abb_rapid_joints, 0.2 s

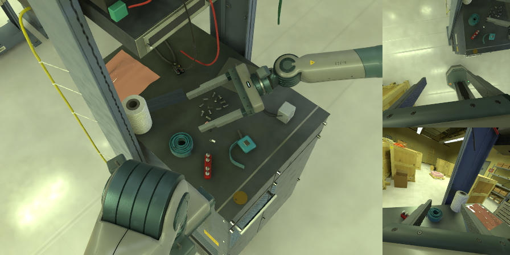R joints 79 44 -93 83 -23 20 -88, 795 -110 1181, 47 84 -27, 88 -45 16, 92. L joints 129 40 -99 105 122 -98 64, 520 203 1401, 0 0 -100, 0 -100 0, 128. Torso joints 868. Camera 386 239 2001, 40 -31 -86, -71 -70 -7
T_ROB_R: MoveAbsJ [79.5,44.0,-92.7,83.4,-22.8,20.4,-87.9], vmax, fine, tool0;
T_ROB_R: g_MoveTo 92.0;
T_ROB_L: MoveAbsJ [128.6,40.1,-99.3,104.6,122.3,-98.0,64.4], vmax, fine, tool0;
T_ROB_L: g_MoveTo 128.0;
Set_torso [867.9];

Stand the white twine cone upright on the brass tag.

T_ROB_R: MoveAbsJ [72.9,39.1,-86.3,77.7,-19.3,13.8,-87.5], vmax, fine, tool0;
